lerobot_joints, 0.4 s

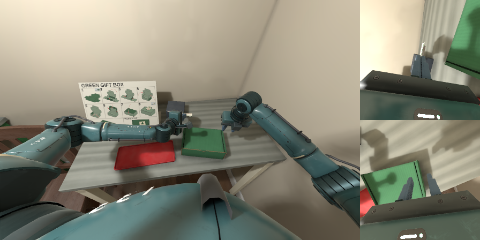R joints 51 26 -52 94 45 -96 43, 534 -135 918, 27 3 -96, 8 -100 -1, 36. L joints 58 39 -90 104 -14 -52 10, 574 95 924, 91 -24 -35, -37 -6 -93, 0. Torso joints 436. Base. Head 12 45. Camera 109 17 1366, 69 15 -71, 21 -98 0
{"right_j1.pos": 51.1, "right_j2.pos": 26.5, "right_j3.pos": -52.0, "right_j4.pos": 93.6, "right_j5.pos": 44.7, "right_j6.pos": -95.5, "right_j7.pos": 43.3, "right_grip.pos": 32, "left_j1.pos": 57.7, "left_j2.pos": 38.9, "left_j3.pos": -90.4, "left_j4.pos": 104.2, "left_j5.pos": -14.3, "left_j6.pos": -52.3, "left_j7.pos": 10.1, "left_grip.pos": 0, "t1.pos": 435.6, "forward.pos": 0.0, "left.pos": 0.0, "turn_left.pos": 0.0, "pan.pos": 12.0, "tilt.pos": 45.1}

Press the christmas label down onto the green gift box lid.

{"right_j1.pos": 51.2, "right_j2.pos": 26.5, "right_j3.pos": -52.0, "right_j4.pos": 93.6, "right_j5.pos": 44.7, "right_j6.pos": -95.6, "right_j7.pos": 43.3, "right_grip.pos": 32, "left_j1.pos": 54.3, "left_j2.pos": 30.4, "left_j3.pos": -92.7, "left_j4.pos": 110.8, "left_j5.pos": -17.4, "left_j6.pos": -67.1, "left_j7.pos": 8.7, "left_grip.pos": 2, "t1.pos": 435.3, "forward.pos": 0.1, "left.pos": -0.1, "turn_left.pos": 0.0, "pan.pos": 12.1, "tilt.pos": 45.1}
